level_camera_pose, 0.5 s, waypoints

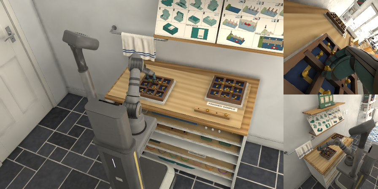R -63 1275 1509, 5 100 -1, 90 -5 -42, 16, tips 13 22 105, 18 51 106, 3 51 106. Base. Camera 1341, -7 68 73, 99 11 0
R484819627505600499590495458016t500500500i500500500m500500500 B500500500

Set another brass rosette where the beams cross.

R485814627505600499590495458027t500497500i500509500m500508500
